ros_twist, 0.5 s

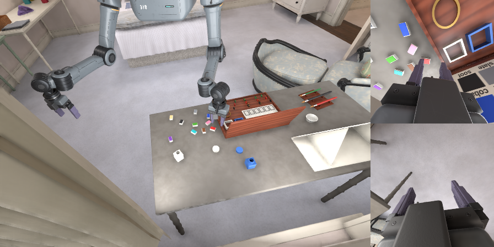R 519 -439 167, 0 0 -100, 0 -100 0, 94. L 357 340 64, 0 0 -100, 26 96 0, 42. Base. Camera 992 375 789, -62 -22 -75, -23 97 -9

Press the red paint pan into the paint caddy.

right_twist: {linear: {x: 0.000, y: 0.000, z: 0.000}, angular: {x: 0.00, y: 0.00, z: 0.00}}
right_gripper: {position: 0.094}
left_twist: {linear: {x: 0.014, y: -0.039, z: -0.005}, angular: {x: 0.00, y: 0.00, z: 0.07}}
left_gripper: {position: 0.042}
cmd_vel: {linear: {x: 0.000, y: 0.000}, angular: {z: 0.000}}
